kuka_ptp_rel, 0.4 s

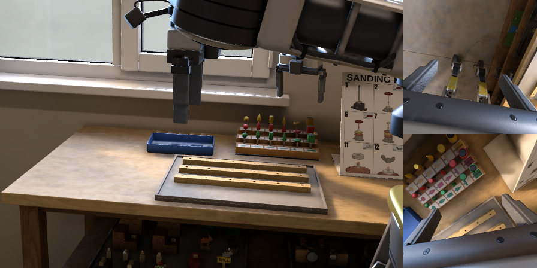R joints 41 117 -70 99 -85 64 -81, 203 -636 201, -7 -19 -98, -93 37 0, 109. L joints 101 27 -86 104 -79 96 -102, 399 64 314, 0 0 -100, 0 -100 0, 110. Torso joints 461. Base. Camera 259 846 502, 14 -95 -28, -99 -16 4

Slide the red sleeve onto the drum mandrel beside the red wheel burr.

R: PTP_REL {A1 0.02, A2 0.80, A3 -0.42, A4 1.39, A5 -0.10, A6 -0.50, A7 0.66}
